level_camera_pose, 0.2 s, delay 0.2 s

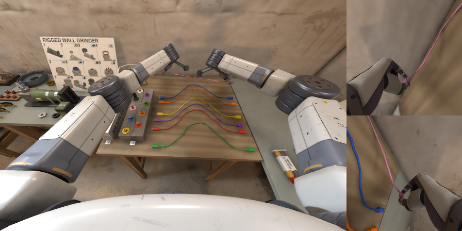R 328 406 582, 62 77 -17, 28 -2 96, 4, tips 15 33 124, 16 59 125, 7 44 65, -10 42 58, -22 41 52. L -54 403 693, -41 87 26, -28 15 -95, 4, tips 15 -33 125, 16 -59 126, 7 -45 64, -10 -42 57, -22 -41 52. Base. Head 0 52. Camera 497, 0 78 62, 100 0 0
R582601395562577483528498596004t500500500i500500500m500500500r500500500l500500500 L487601423459587526472515405004t500500500i500500500m500500500r500500500l500500500 B500500500 E500500

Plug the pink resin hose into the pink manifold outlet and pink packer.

R582593396562577483528498596000t501506499i501494498r499501499l501500500 L487593423459587526472515405000t501493498i501507498r499500500l501501500 E499500
